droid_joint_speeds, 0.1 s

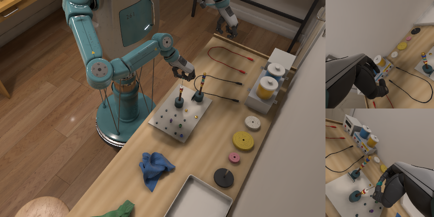R joints 67 30 -80 116 35 -78 63, 443 -38 207, 0 0 -100, 93 37 0, 2, tips 18 34 106, 18 57 108, 7 44 67. L joints 82 60 -76 127 53 -81 67, 459 231 304, 0 0 -100, -100 0 0, 12, tips 17 -28 107, 18 -66 108, 6 -43 74. Torso joints 402. Base. Camera 891 -759 1133, -36 47 -81, 75 66 5

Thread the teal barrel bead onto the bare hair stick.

[-0.06, 0.00, -0.03, -0.01, -0.08, 0.03, 0.02, 1.00, 0.000, 0.000, 0.000, 0.000, 0.000, 0.000, 0.000, 0.000, 0.000, 0.00, 0.00, 0.00, 0.00, 0.00, 0.00, 0.00, 0.88, 0.000, 0.000, 0.000, 0.000, 0.000, 0.000, 0.000, 0.000, 0.000, 0.000, 0.000, 0.000, 0.00]
